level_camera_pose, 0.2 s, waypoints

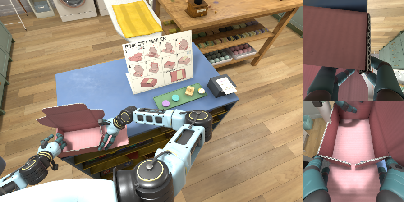R -237 795 323, -68 72 -15, -22 0 98, 112, tips 18 -75 127, 19 76 126, -19 70 129, -19 -69 129. L -439 769 292, -13 59 79, -97 9 -22, 9, tips 18 21 131, 19 -4 129, -19 -3 128, -19 26 132. Base. Camera 1627, 2 83 56, 100 -2 0
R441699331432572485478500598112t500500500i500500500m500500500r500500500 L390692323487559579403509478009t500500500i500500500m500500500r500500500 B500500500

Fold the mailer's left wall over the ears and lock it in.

R441699331432572485478499598112t500505502i500494503r500501500 L390691323487560579403509477000t500504499i500511493m500508497
